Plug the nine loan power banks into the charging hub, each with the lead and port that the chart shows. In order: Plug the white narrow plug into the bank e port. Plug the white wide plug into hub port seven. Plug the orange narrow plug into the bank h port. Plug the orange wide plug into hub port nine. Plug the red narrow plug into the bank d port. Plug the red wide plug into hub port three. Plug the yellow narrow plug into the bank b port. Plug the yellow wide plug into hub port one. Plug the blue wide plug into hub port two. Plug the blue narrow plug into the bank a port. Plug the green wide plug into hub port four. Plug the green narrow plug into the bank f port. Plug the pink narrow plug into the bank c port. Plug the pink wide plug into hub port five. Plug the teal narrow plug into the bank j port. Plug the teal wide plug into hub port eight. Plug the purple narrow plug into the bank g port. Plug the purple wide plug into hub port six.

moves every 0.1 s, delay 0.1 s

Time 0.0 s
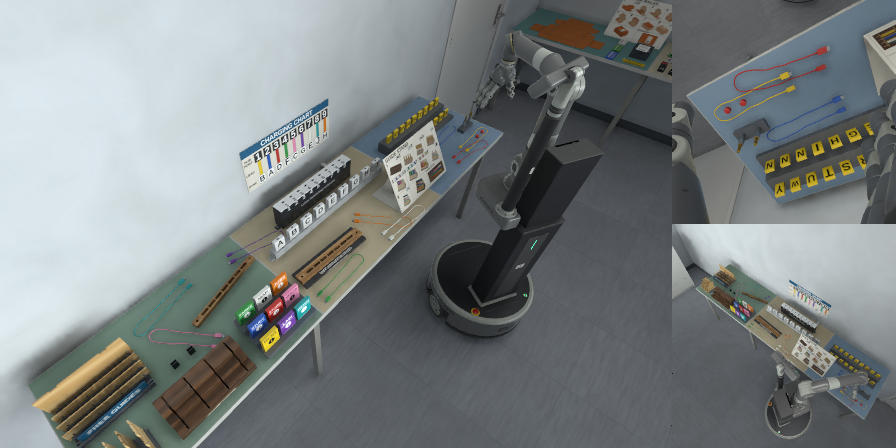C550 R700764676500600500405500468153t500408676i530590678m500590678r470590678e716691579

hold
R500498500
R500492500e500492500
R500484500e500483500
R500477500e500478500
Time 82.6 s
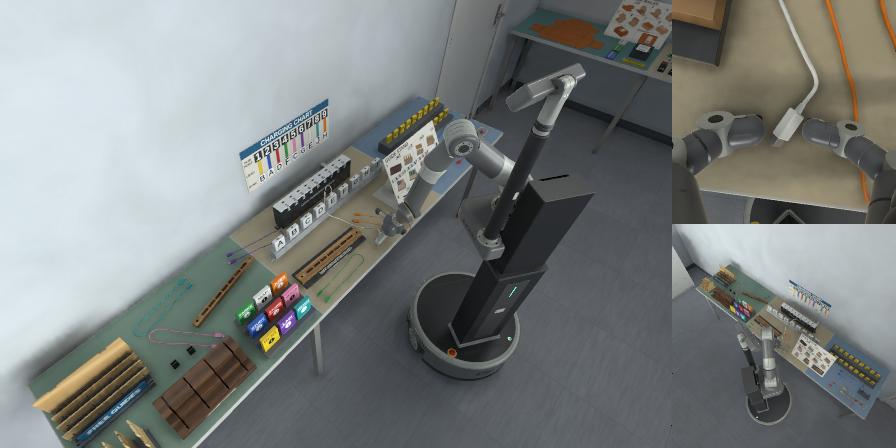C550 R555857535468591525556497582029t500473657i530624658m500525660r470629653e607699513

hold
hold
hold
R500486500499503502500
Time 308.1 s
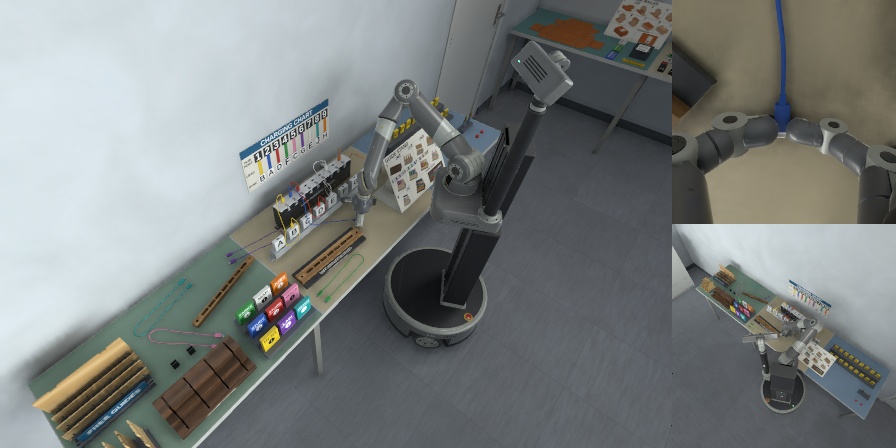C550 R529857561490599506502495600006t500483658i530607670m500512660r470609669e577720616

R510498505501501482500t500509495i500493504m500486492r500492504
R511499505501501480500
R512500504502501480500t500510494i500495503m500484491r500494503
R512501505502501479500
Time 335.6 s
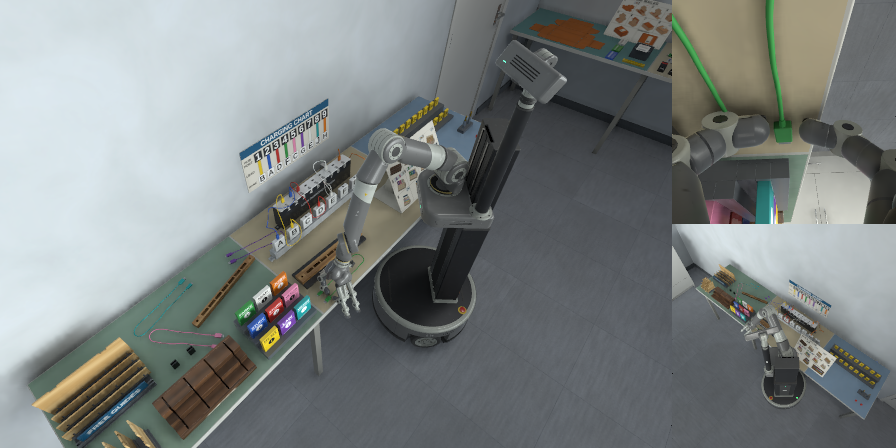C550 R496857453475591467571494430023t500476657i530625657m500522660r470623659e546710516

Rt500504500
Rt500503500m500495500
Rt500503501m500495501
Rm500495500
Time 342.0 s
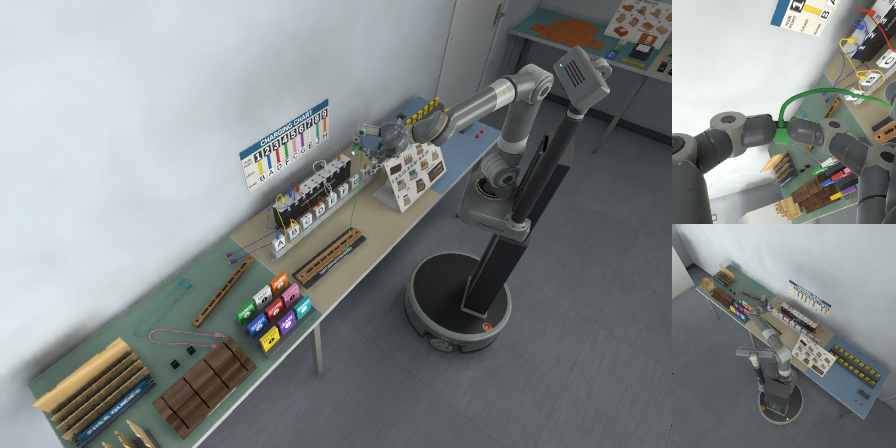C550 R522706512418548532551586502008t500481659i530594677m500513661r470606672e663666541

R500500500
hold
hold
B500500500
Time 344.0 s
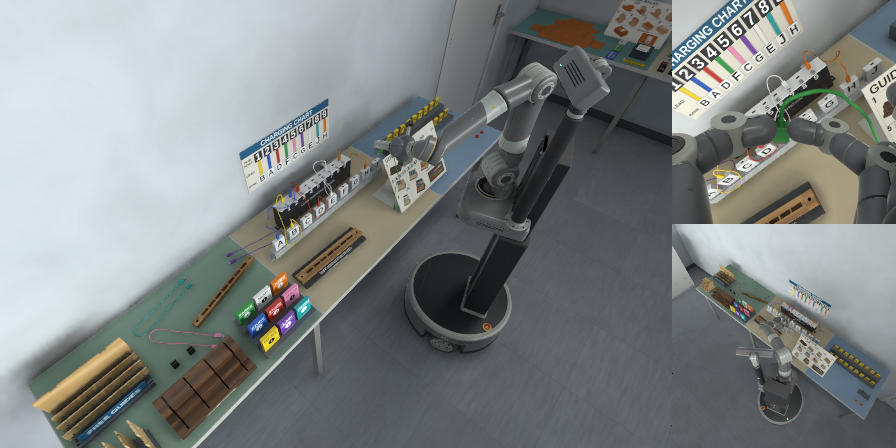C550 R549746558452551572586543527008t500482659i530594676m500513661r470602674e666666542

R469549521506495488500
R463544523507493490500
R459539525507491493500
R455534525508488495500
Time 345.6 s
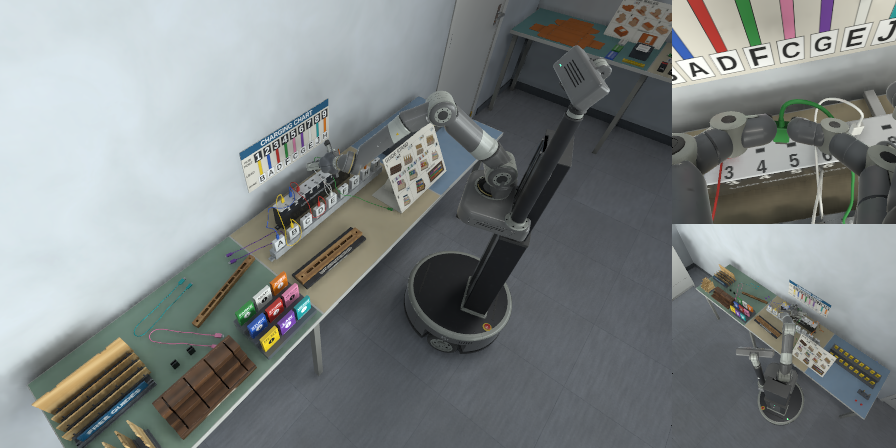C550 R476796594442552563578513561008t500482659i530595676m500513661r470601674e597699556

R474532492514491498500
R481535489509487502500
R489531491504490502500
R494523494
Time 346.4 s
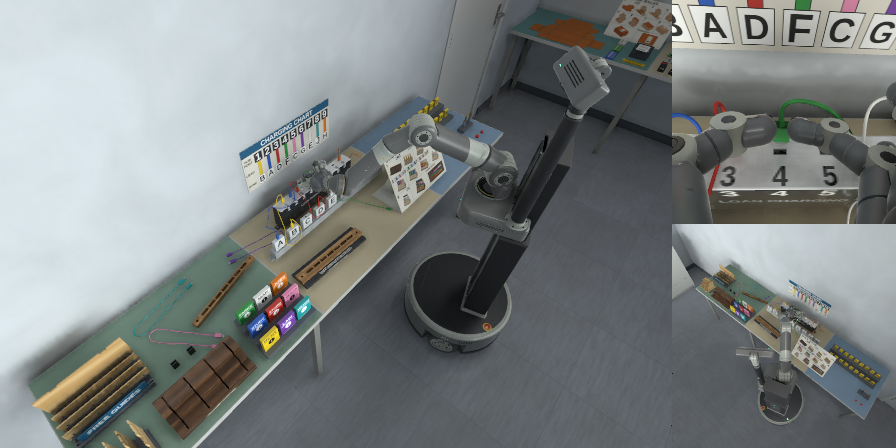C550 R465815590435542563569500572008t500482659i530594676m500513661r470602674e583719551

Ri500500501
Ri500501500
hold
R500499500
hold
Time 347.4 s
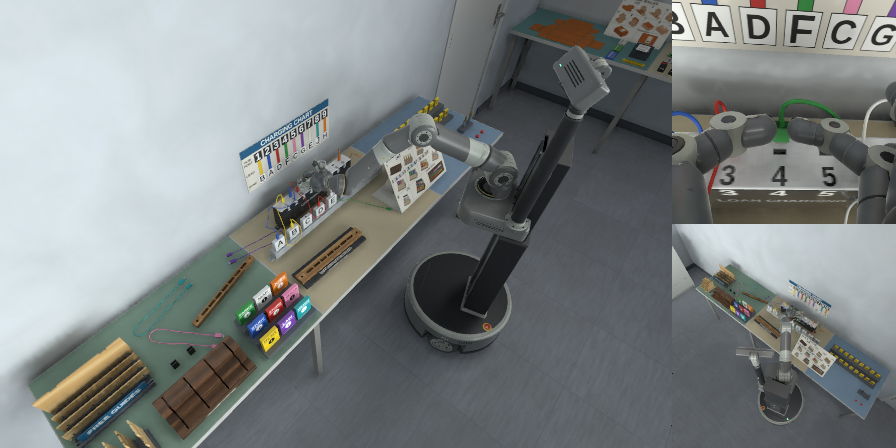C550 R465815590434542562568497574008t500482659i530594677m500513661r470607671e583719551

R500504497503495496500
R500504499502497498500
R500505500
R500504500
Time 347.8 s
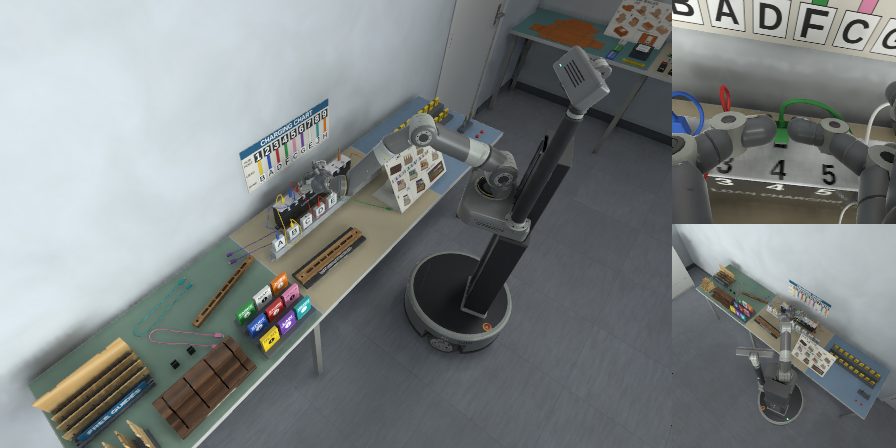C550 R465817589432543560563491577008t500482659i530594677m500513661r470607671e583719551

R500502500
R500503500
R500503501
R500504501t500509495m500486492r500501499
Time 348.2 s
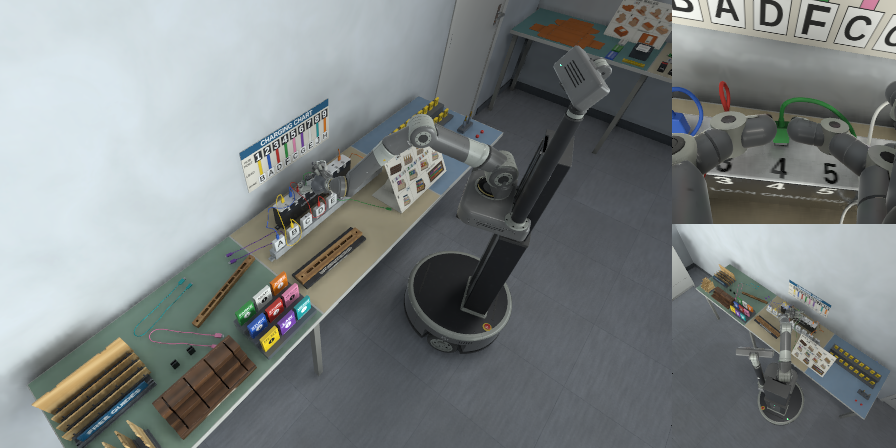C550 R465818589432542560563491577008t500482659i530594677m500513661r470607671e583720551

Rt500510494i500501499m500484491
Rt500511494m500482490
Rt500513492m500480488
Rt500514492m500478487
Rt500515491m500476485
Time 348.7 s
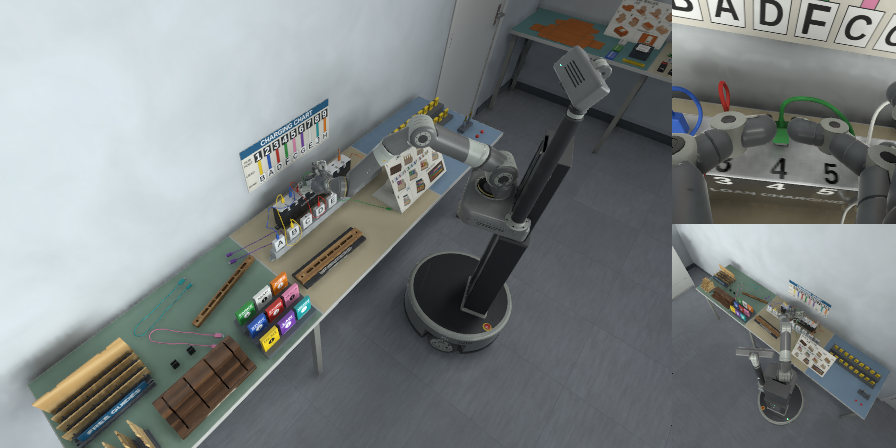C550 R465818589432542560563491577008t500482659i530595676m500513661r470603673e582720551

R501503500499501498500
R501502501495502494500
R500500502491503489500
R500500502488503487500
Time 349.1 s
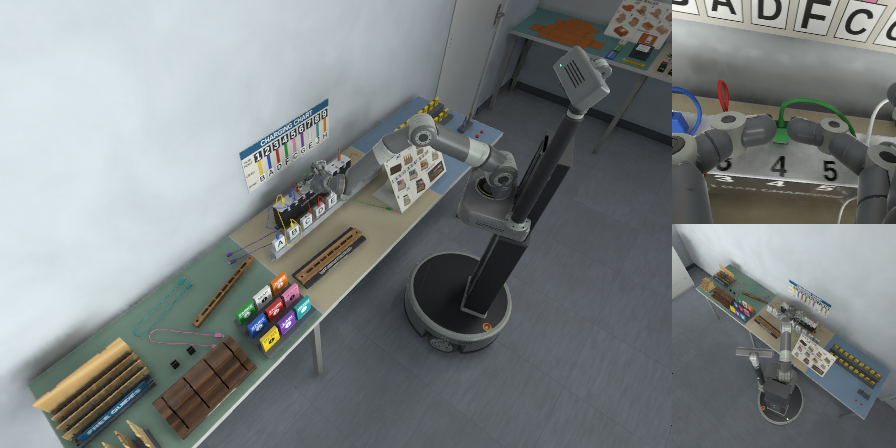C550 R465818589436549559564491577008t500482659i530595676m500512661r470603673e583719552

R500500502487503487500
R500500502488503488500
R500501502488502488500
R500501502487502488500i500499501m500478486
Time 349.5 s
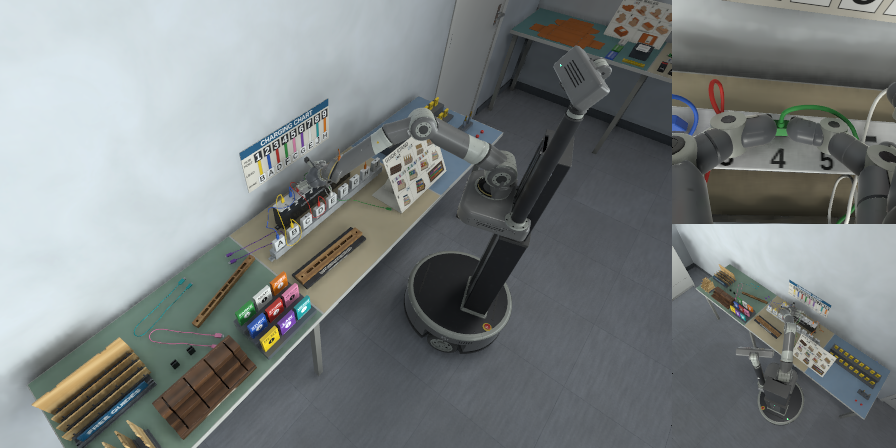C550 R465818590450570551566493575008t500482659i530595676m500512661r470603673e584719560

R500502502488503488500t500516490m500476484
R500504502492502492500
R500507501
R500508501
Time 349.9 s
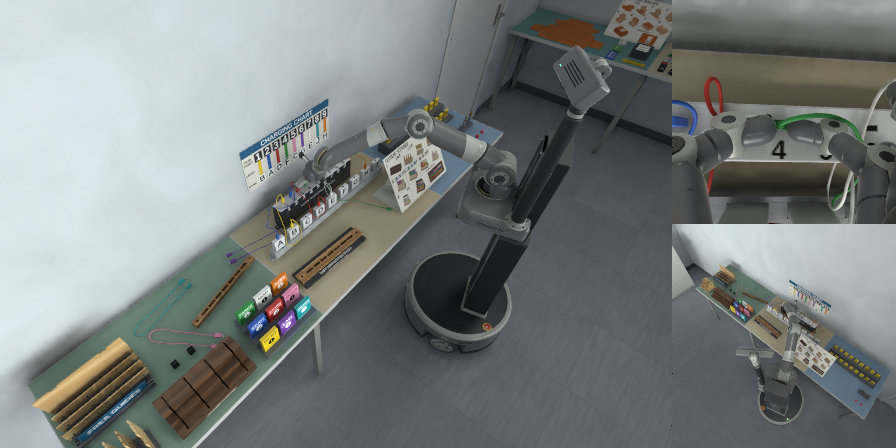C550 R465819590462583541567495574008t500482659i530594677m500512661r470603673e583724569

R500510501
R500511501
R500512501
R500513501
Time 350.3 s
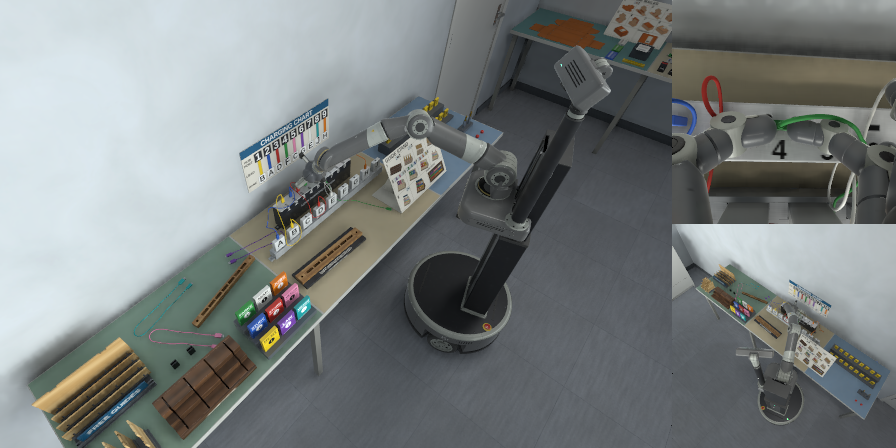C550 R466820590461583541567495574008t500482659i530594677m500513661r470603673e583725569

R500511501
hold
hold
R500505501
R500501501
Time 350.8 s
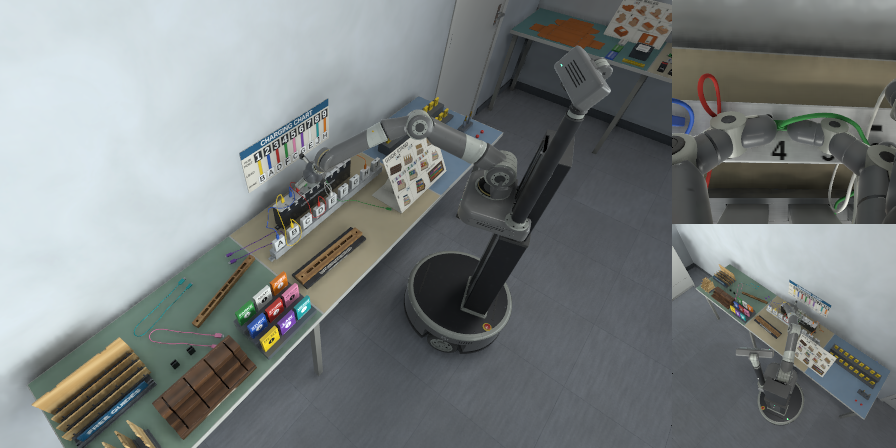C550 R466820590461583541567496574008t500482659i530594677m500513661r470603673e583726570

R500499501
R500498501501500500500
Rt500514492m500478486
Rt500513492m500480487
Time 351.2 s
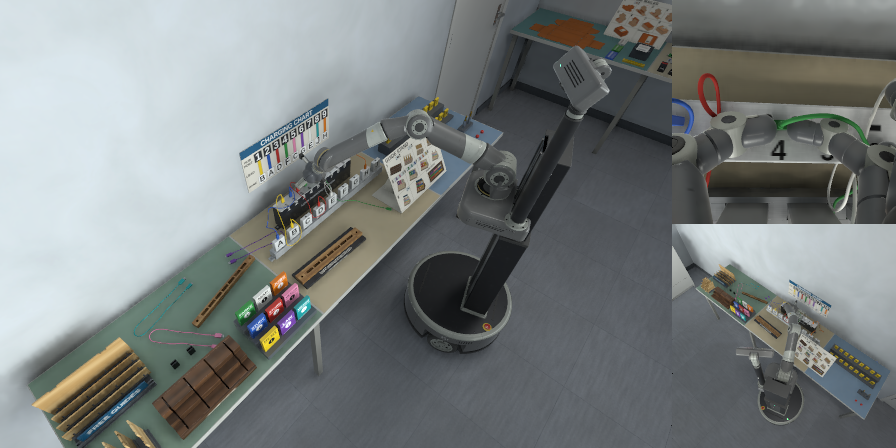C550 R466820590462583541567495574008t500482659i530594677m500513662r470603673e583725570

Rt500514492m500479487
Rt500515491m500477485
Ri500501499m500476484r500506496
Rt500512493i500508496m500483488
R500500500t500504497i500520489m500496495r500512492
Rt500498499i500523486m500505498r500519485
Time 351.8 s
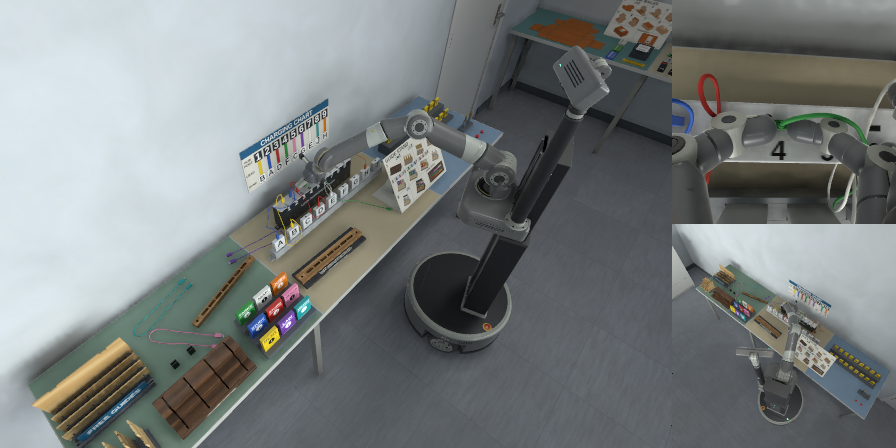C550 R466820590462583541567495574008t500482659i530598675m500513662r470604673e583725569

Rt500497499i500522484m500506498r500517487
R500498500t500497499i500514489m500507499r500511491
R500497500m500504500r500508493
Rt500498500m500501501r500505496
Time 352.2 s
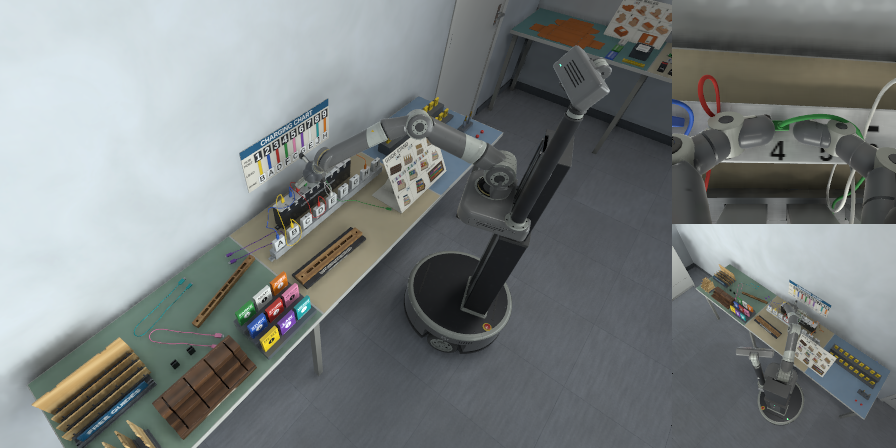C550 R466820590461583541567495574016t500480658i530623659m500518659r470619662e583725569

R500499500i500501499r500505496
Rr500505496
hold
R501498498t500494500m500504500
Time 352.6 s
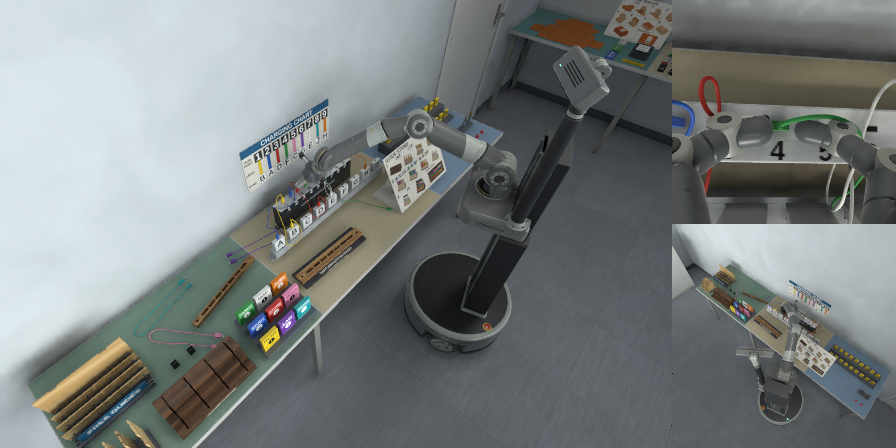C550 R466819590462583541567494574017t500479658i530624657m500519660r470624658e583725569

R507491492t500491500m500507500
R514484485500499500500t500490500
R519480483502495503500t500496500
R520482484504491506500t500500501
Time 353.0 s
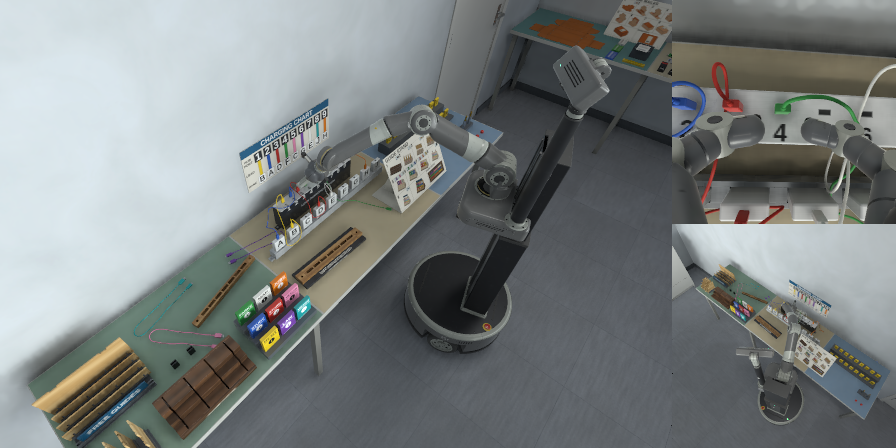C550 R469814585460582541566495575031t500471658i530624657m500525661r470625657e586719569

R521484487503486508500t500502500
R522486488501482509500
R522489491497482509500t500501500
R521491493494484507500
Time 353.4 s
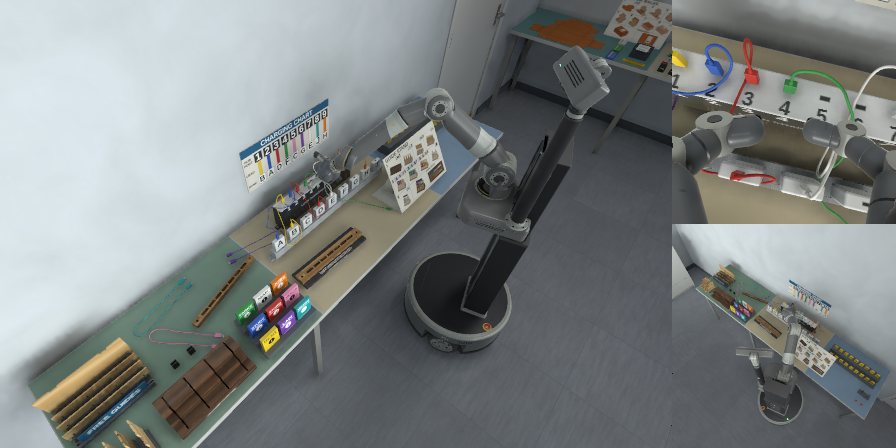C550 R478807579441574533548499588031t500472658i530625657m500526661r470625657e597701567

R520493495493485505500
R519495496492486504500
R519496497491487503500
R523496499490486501500
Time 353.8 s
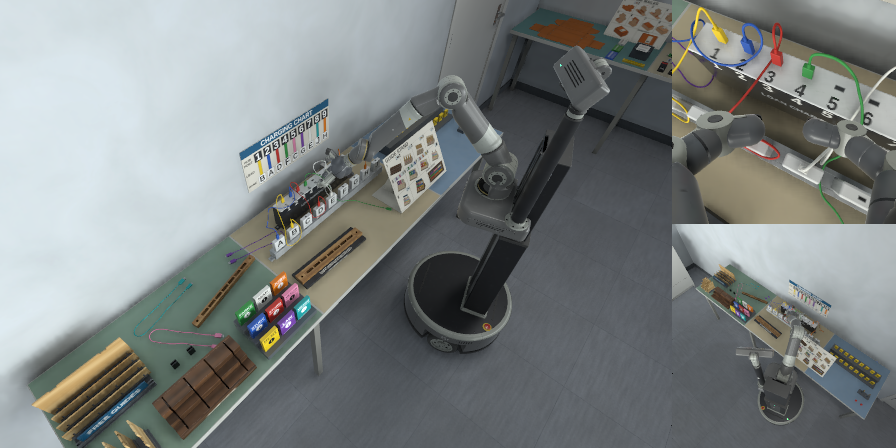C550 R487804576431571511527512596030t500472658i530625657m500526661r470625657e609692571

R528496499488483498500
R532497499489482495500e518489504
R535499499493482492500e512489493
R537504500498484487500e504489481
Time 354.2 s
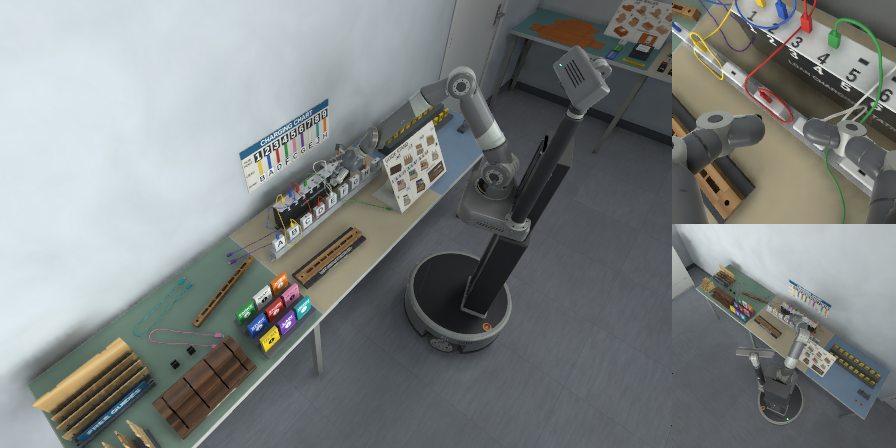C550 R500803574435574484504525597030t500472658i530625657m500526661r470625657e619688580

R537507502505487483500
R534510502510491482500
R530512502514495482500
R527515504515499482500
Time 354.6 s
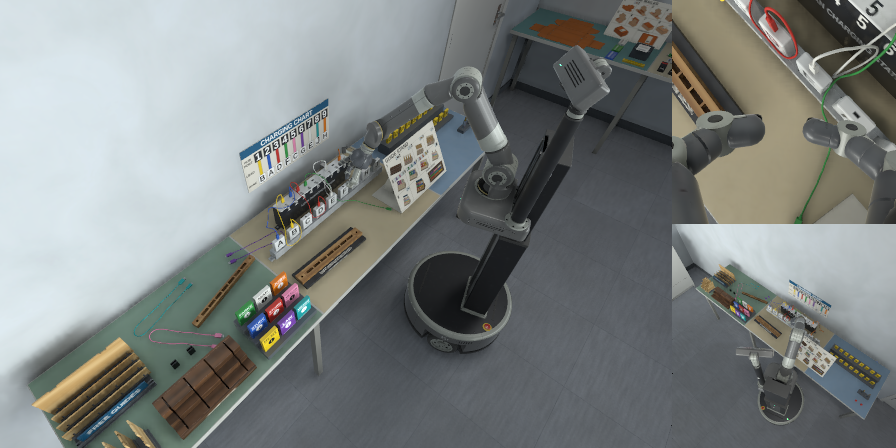C550 R517807575457588481493518598030t500472658i530625657m500526661r470625657e620683569

R524517504516501483500
R525522505516503481500e481509464
R530527507515505476500
R533533509512505472500
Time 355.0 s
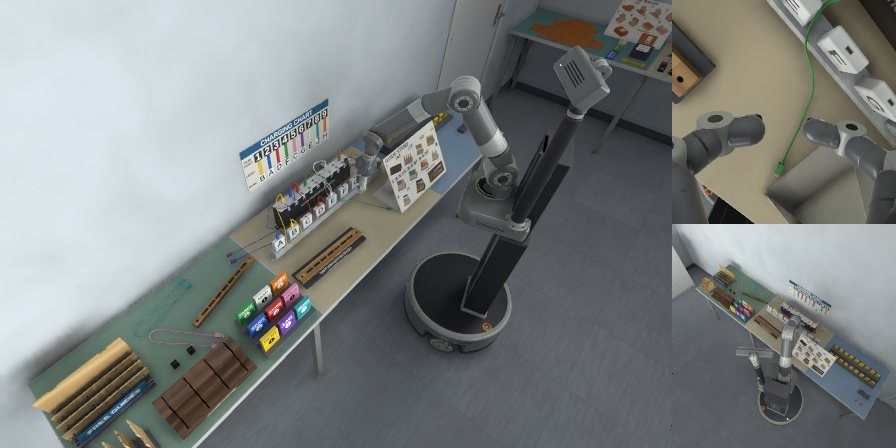C550 R530816577483599502498497600030t500472658i530625657m500526661r470625657e615683553

R532540510507505470500
R529546511502504470500
R525550511499502472500
R520548509498501478500
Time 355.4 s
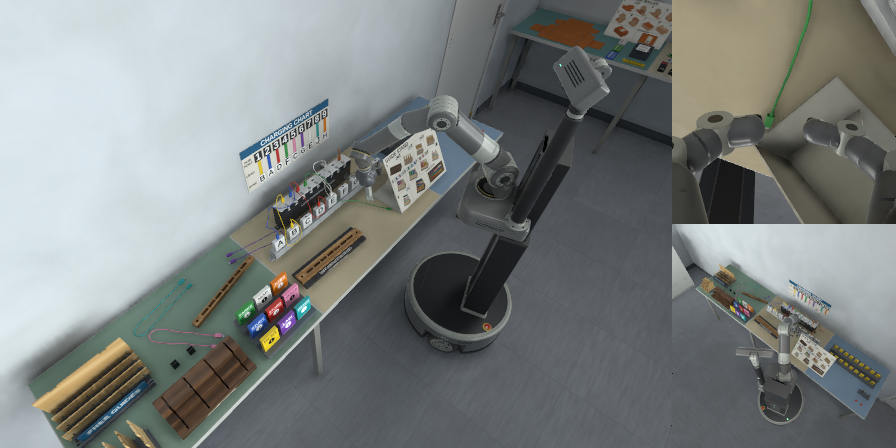C550 R546834582527596509502490599030t500472658i530625657m500526661r470625657e597698547

R515540506498500489500
R510527504
R505512502
R501503500
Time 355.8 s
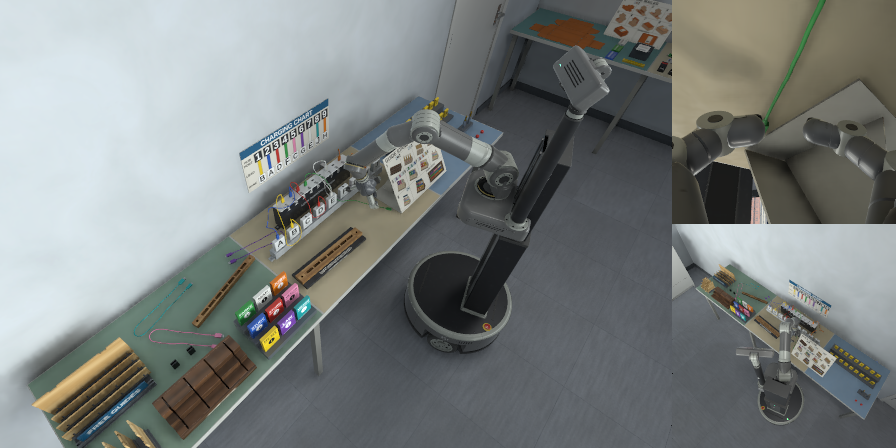C550 R552849584541591507501492600030t500472658i530625657m500526661r470625657e586714550

hold
hold
R499507500t500505500m500494499
R499515500
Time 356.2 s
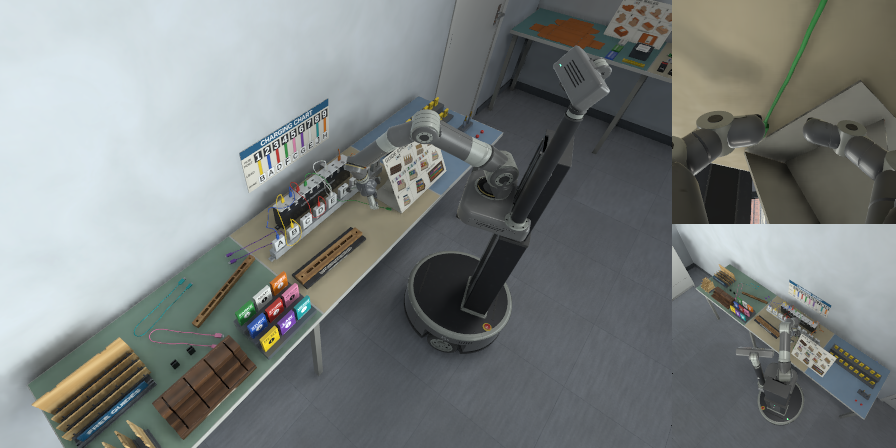C550 R552849584541591507501492600030t500472658i530625657m500526661r470625657e586714550

R500517500
R500514500t500503500m500497500
R500510500t500499499i500499501m500498499r500499501
R500506500t500503498i500495504m500492497r500495504
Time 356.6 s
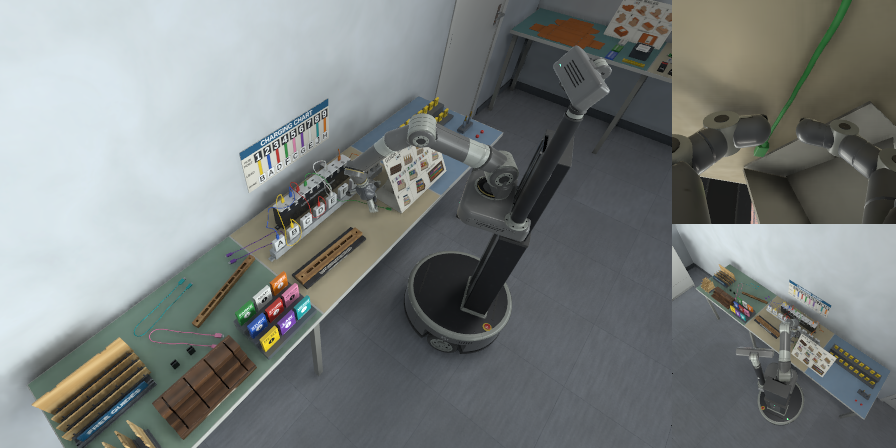C550 R552856584541591507501492600020t500477658i530625657m500520660r470625657e583719551

R500503500t500500499i500500501m500499500r500499500
R500502500t500503499i500497503m500494498r500496503
Rt500501501i500503498m500503502r500503498
Rt500501502
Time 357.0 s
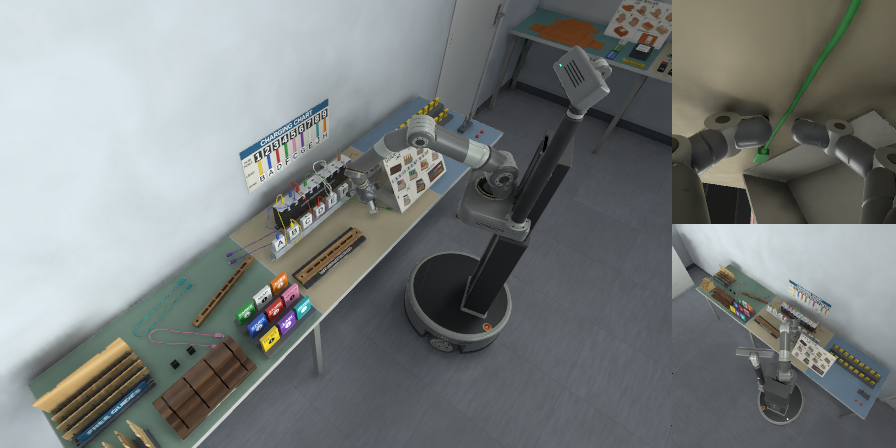C550 R552857584541591507501492600014t500479656i530623659m500515658r470622659e583720551

Rm500504502
hold
Rt500504501m500496500
Rt500505501m500495500
Rm500495500
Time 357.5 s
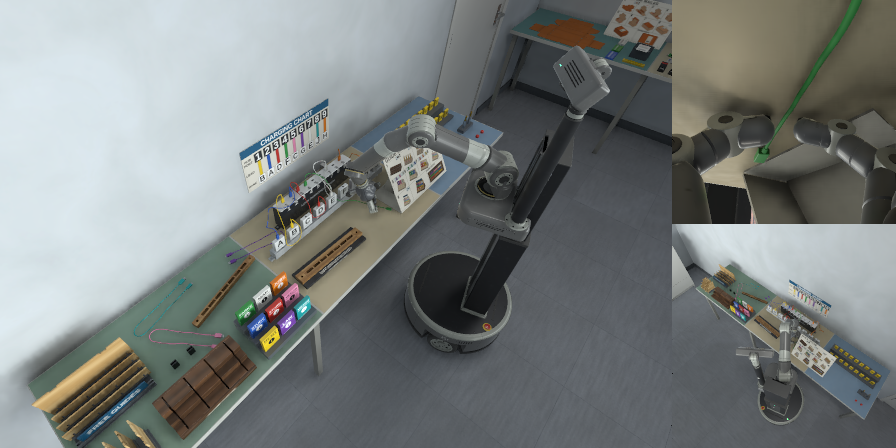C550 R552857584541591507501492600013t500481658i530625657m500517660r470624658e583720551

Rt500504500m500495500
Rt500503500m500495500
Rt500503500m500495500
Rt500503500m500495500
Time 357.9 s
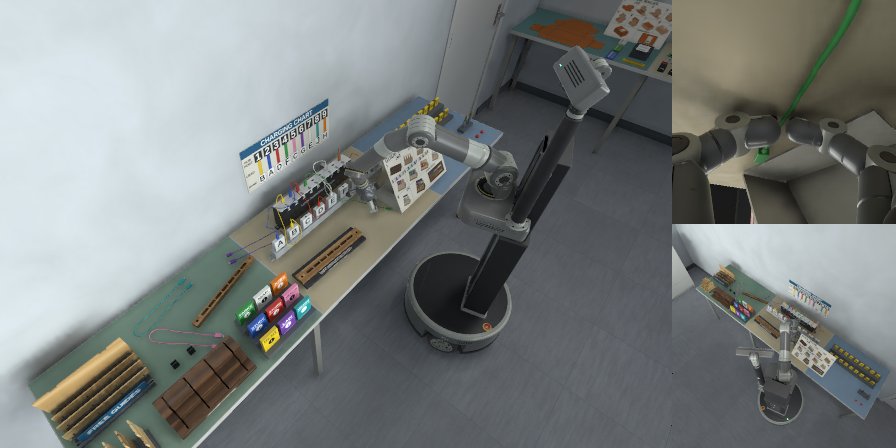C550 R552857584541591507501492600002t500486657i530625657m500511660r470624658e583720551

Rt500503500
Rt500504501
Rm500497500
Rt500504500m500494499
Rt500504500m500494499
Rt500505500
R500500499
